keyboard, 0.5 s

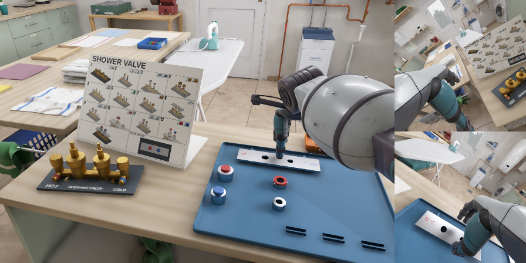R 238 474 717, 0 100 0, 27 0 96, 65, tips 21 15 153, 34 101 154, 9 101 155. L -563 233 646, 0 100 0, -22 0 -98, 119, tips 21 14 152, 30 -130 154, 6 -130 154. Camera 547, 0 51 86, 100 1 0

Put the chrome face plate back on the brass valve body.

R> f46
